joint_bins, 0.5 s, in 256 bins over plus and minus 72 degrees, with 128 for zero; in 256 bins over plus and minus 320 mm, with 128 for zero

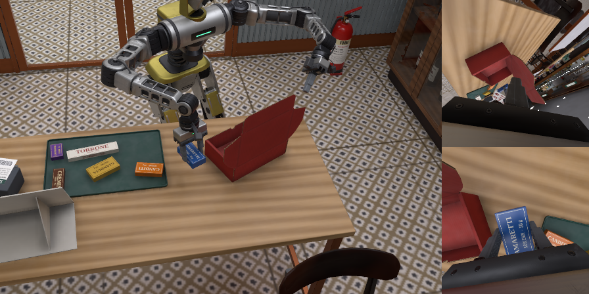R joints 110 54 -112 89 -84 77 32, 520 -319 126, 17 0 -99, 1 -100 0, 57. L joints 80 61 -69 94 117 -55 -90, 542 190 220, 39 -73 -55, 74 -11 67, 0. Torso joints 320. Base. Camera 1503 -979 1377, -55 44 -71, 58 81 5

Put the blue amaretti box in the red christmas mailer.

124 96 130 121 132 124 151 121 128 128 128 128 128 128 128 1 128 128 128 128
